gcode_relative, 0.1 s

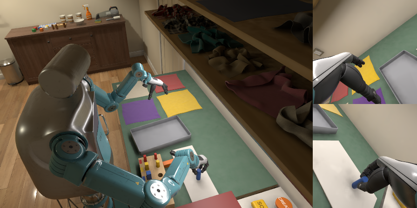R 557 -110 74, 0 0 -100, 93 37 0, 16, tips 15 31 125, 21 61 126, 4 63 125. L 460 360 243, 0 -1 -100, -97 -26 0, 96, tips 15 12 123, 21 -106 124, 4 -106 125. Base. Camera 265 -756 1033, 13 79 -60, 98 -20 -6

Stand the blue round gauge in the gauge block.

T1 G91 G1 X-0.7 Y-0.1 Z10.7 A0.0 B0.0 C0.2 S1.0
